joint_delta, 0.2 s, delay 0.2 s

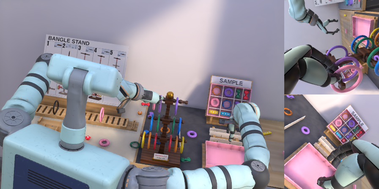R joints 75 74 -52 78 103 -68 25, 653 -359 934, 0 0 -100, 96 28 0, 38, tips 12 14 104, 18 65 106, 3 65 105. L joints 109 45 -77 112 58 -68 35, 564 -54 1043, 80 10 -59, -19 98 -9, 3, tips 14 -32 105, 18 -48 106, 4 -48 106. Torso joints 173. Base. Camera -542 -430 1801, 79 31 -53, 41 -91 9

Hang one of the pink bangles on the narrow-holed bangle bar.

R500500500500500500500501t500500500i500500500m500500500 L498502500498498504496497t500492498i500505498m500503499 B500500500
